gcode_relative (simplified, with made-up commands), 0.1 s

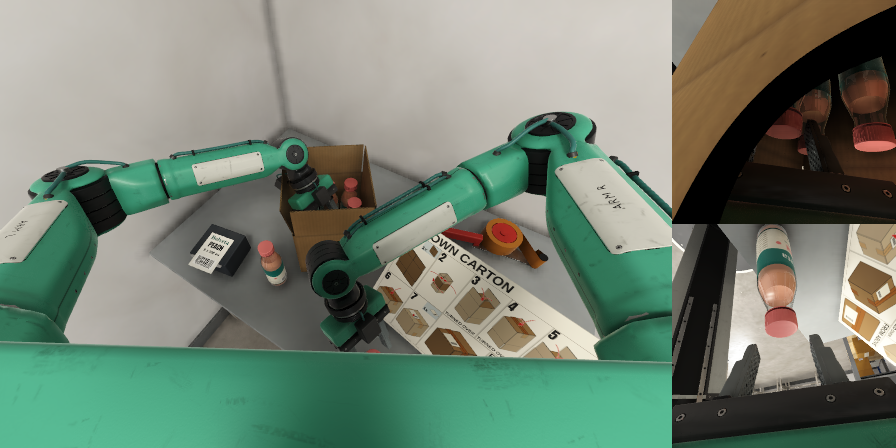R 230 -64 220, -43 -39 -81, 68 -74 -1, 55. L 533 26 190, -37 -46 -81, 78 -63 1, 46. Base. Head 2 55. Camera 128 2 792, 56 2 -83, 3 -100 0

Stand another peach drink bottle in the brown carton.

T2 G91 G1 X0.0 Y0.0 Z0.0 A0.0 B0.0 C0.0 S51.7
